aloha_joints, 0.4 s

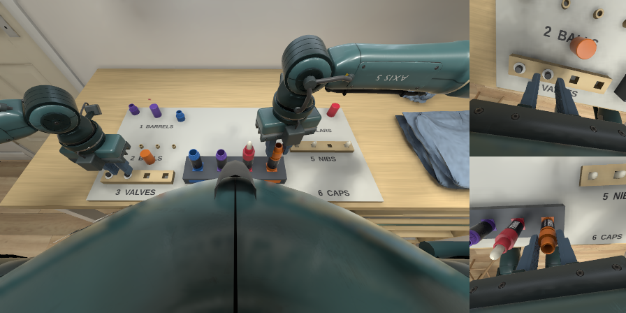R joints 90 37 -91 124 -91 89 -104, 346 -101 127, 0 0 -100, 19 -98 0, 28. L joints 75 78 -89 131 78 -82 55, 324 299 66, 1 0 -100, 1 -100 0, 26. Torso joints 367. Base. Head 0 57. Camera 98 0 481, 54 0 -84, 0 -100 0
[1.310, 1.355, -1.555, 2.287, 1.363, -1.424, 0.954, 0.24, 1.565, 0.641, -1.591, 2.159, -1.586, 1.557, -1.815, 0.26, 0.367, 0.000, 0.000, 0.000, 0.002, 0.999]

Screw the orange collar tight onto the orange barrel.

[1.312, 1.356, -1.553, 2.289, 1.365, -1.425, 0.954, 0.24, 1.540, 0.648, -1.574, 2.160, -1.600, 1.569, -0.941, 0.00, 0.366, 0.000, 0.000, 0.000, 0.003, 0.998]
